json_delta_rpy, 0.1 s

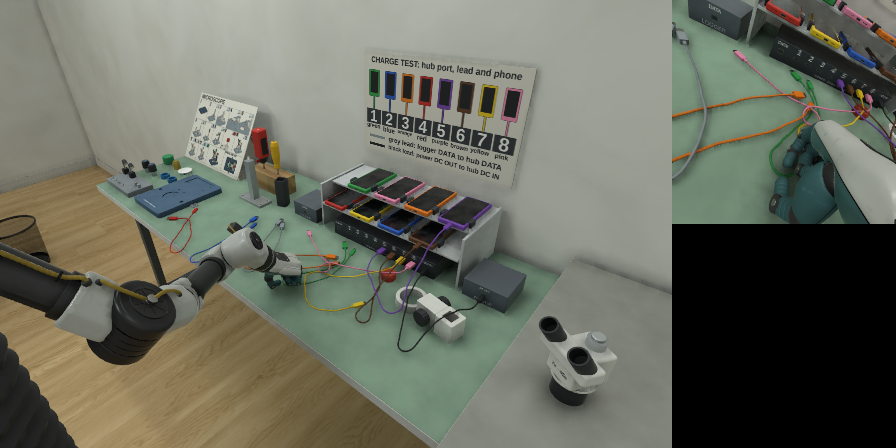R 398 -618 752, 15 9 -98, 48 -88 -1, 5, tips 18 33 106, 18 61 108, 6 43 74, -10 40 66, -22 39 60. Base. Camera -437 -691 1442, 85 -7 -52, -11 -99 -4

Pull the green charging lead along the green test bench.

{"arm": {"position": {"x": -0.8, "y": 0.2, "z": -3.2}}}
